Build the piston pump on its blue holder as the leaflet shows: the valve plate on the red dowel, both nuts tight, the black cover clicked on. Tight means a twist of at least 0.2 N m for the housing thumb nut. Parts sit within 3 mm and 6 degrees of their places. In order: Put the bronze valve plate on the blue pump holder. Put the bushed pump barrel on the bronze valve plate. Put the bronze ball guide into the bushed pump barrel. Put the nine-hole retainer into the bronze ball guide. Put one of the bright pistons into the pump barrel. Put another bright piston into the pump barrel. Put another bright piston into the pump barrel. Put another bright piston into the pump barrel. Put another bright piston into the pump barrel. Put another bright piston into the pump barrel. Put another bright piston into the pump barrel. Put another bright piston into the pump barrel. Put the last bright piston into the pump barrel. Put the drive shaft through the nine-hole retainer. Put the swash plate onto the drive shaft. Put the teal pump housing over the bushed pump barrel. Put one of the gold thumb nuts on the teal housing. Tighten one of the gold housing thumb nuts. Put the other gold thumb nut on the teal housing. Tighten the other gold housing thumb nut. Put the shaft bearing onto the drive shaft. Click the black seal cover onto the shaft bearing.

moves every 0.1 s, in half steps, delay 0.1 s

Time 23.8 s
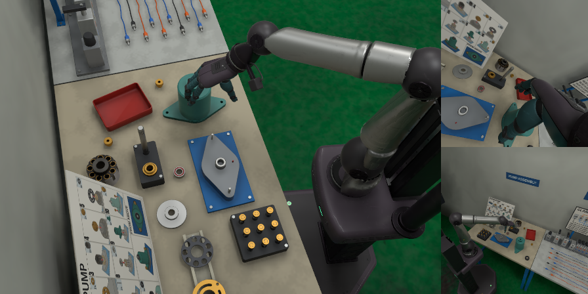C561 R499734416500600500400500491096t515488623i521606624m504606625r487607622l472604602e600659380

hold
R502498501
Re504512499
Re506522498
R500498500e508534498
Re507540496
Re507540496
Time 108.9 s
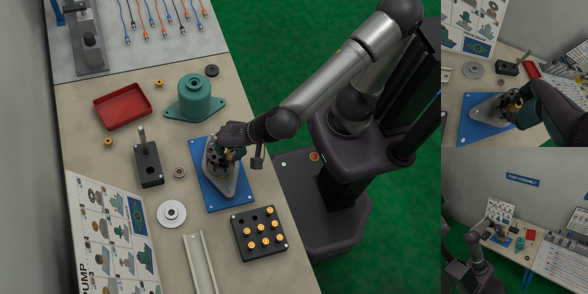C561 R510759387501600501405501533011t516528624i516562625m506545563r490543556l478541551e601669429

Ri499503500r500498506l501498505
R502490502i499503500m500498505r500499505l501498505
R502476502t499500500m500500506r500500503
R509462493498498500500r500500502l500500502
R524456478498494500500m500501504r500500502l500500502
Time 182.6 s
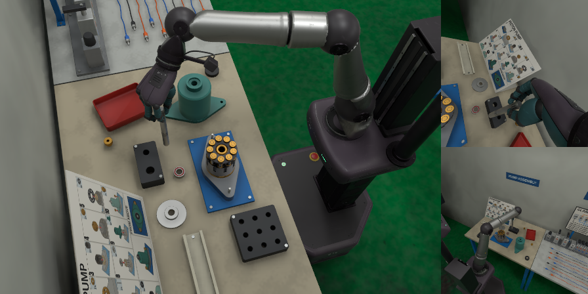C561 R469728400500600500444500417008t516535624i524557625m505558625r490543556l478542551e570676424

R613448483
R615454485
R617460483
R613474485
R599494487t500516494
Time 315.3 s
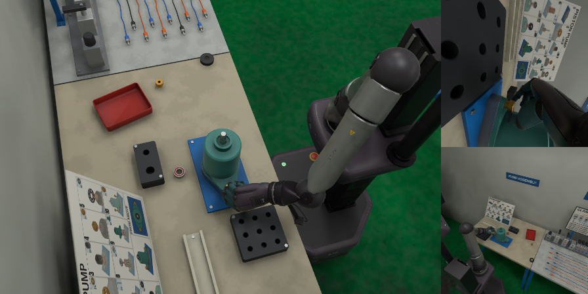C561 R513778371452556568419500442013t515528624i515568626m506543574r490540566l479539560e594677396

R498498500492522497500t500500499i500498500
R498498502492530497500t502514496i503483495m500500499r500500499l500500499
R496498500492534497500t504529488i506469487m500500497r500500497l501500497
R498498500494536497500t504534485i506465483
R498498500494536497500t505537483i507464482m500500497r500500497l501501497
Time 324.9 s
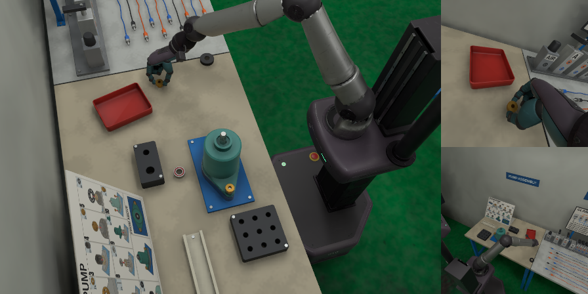C561 R456791473496597474401500514010t515529624i516565625m507544572r490540564l479539557e554692462

R525444469502494500500t501511497i501489497m500500497l501501498
R545438443502488500500t500507498i500494498m500500497r500500497l500500498
R565440419502482500500t500506499m500500497l500500498
R577444402500476500500t500508498i501493498m500500497r500501497l500500498
R584452394500474500500t501509498i502491498m500500497l500501498
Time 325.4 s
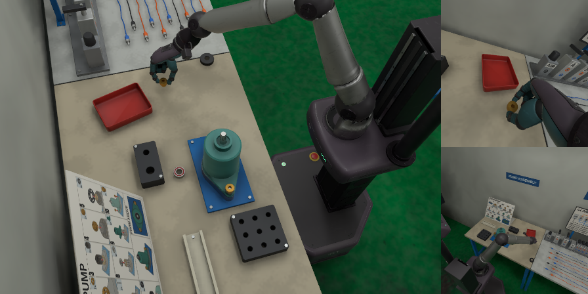C561 R461780466498597475400500509011t515529624i515566625m507544567r490540560l479540554e562684457

R588458391500472500500t501511497i502490498
R588464389500470500500t501512497i501488497m500501498r500501499l500501499
R590470389500470498500t501514496i501487496r500501499l500501499
R590474389500470498500i502487496
R590478389498472498500r500501499
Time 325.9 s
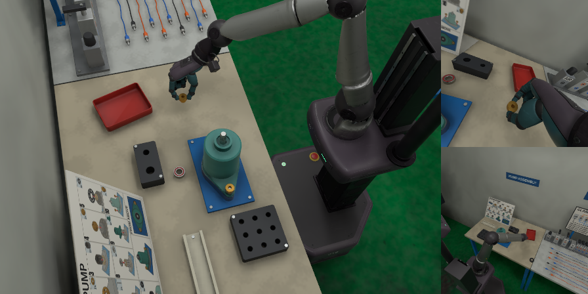C561 R479772444502597475401499489011t515529624i515565625m507545563r490541557l478541551e577675448

R588482389498474500500
R581490398498478500500
R570498413498484500500r499501499
R554506435500490498500
R536514458
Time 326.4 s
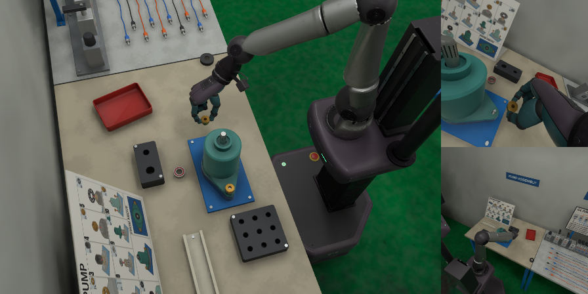C561 R496769422506597476404499472011t515529624i516565625m507545563r490542556l478542551e590670440

R518516478
hold
hold
R502500502
hold
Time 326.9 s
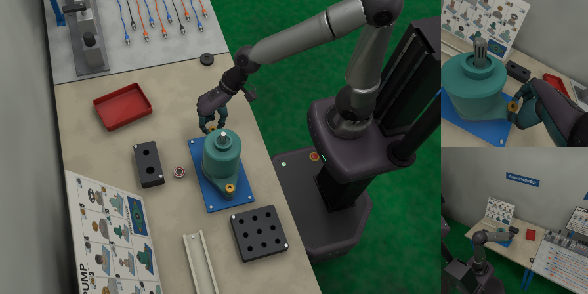C561 R500772416508597476405500470011t515529624i516565625m507545563r490543556l478542551e592670439

hold
hold
hold
hold
hold
hold
R500500502
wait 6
R502504500
R502510500t502513496
R502516500
R502518502
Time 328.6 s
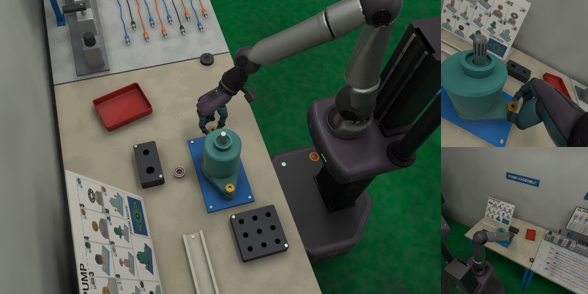C561 R500773416508597476405500470011t515530624i516565625m507545563r490543556l478542551e592670439

R502518502
R502516502
hold
hold
hold
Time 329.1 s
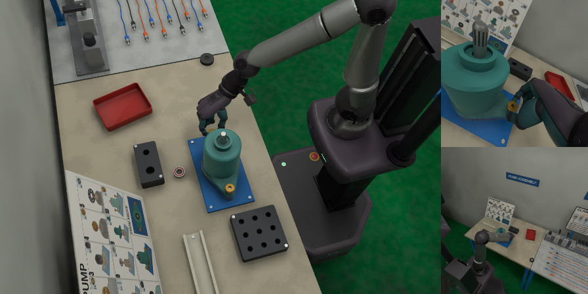C561 R500776416508597476405500470011t516530624i516565625m507545563r490543556l478542551e589670440

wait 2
R502500500t501510498i501490498
Rt500503499i500497499
Rt500499500i500501500
Rt500497500i500503500
Rt500495500i500505500
Rt500491500i500508500m500499505r500500503l500499504
R502500502t500493500i500506500m500498507r500499504l500499503
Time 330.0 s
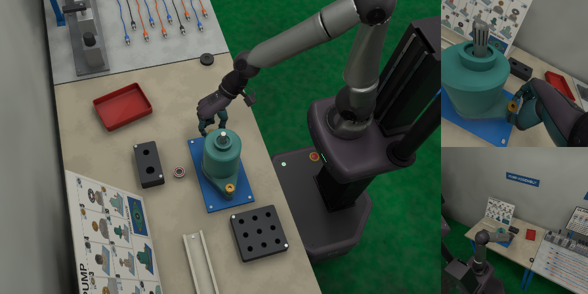C561 R500776416508597476405500470016t516526624i515569625m507545563r490543556l478542551e589671441

Ri500503500m499498507r500498507l501498506
Rm499500506r500499504l500499503
Rr500501503l500500503
Rm500501503r500500502l500500502
Rr500500502
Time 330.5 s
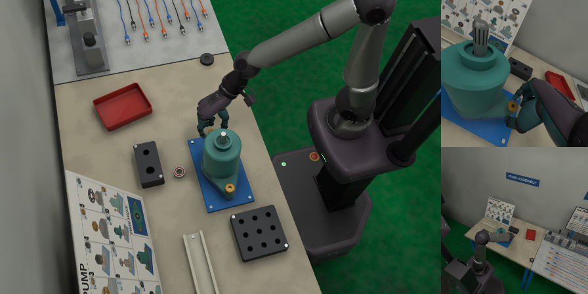C561 R500777416508597476405500470025t515519624i515574625m506543573r490541563l478540557e589671441

hold
Rr500500501l501500501
Rr500499501
hold
R502500496r500499501
R510500477498504502500
R516502456498506502500
R516502458
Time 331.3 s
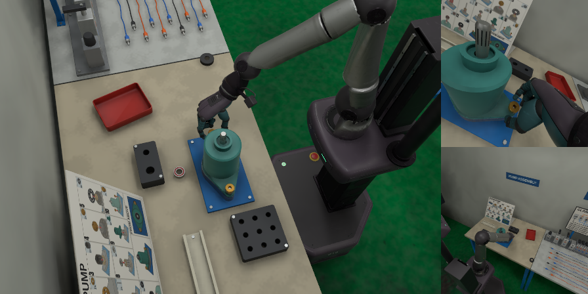C561 R501777414507597475404500471025t515519624i515575625m506544574r490540566l479539559e589671440

R509500473500504500500
R503500492
hold
R502500502
hold
R515498505496500500500
